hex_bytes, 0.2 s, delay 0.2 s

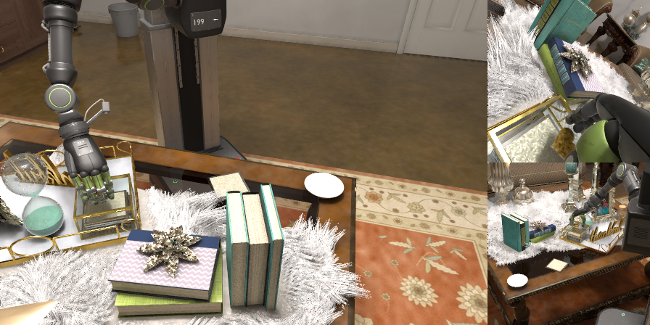R -325 578 672, 0 100 0, 56 0 -83, 60, tips 16 12 114, 25 88 113, 6 88 114, -11 89 111, -28 88 95. Camera 1221, 1 60 80, 100 -2 0

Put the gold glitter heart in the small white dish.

80980781F800800800478800800800800800800800800800800800800800800800
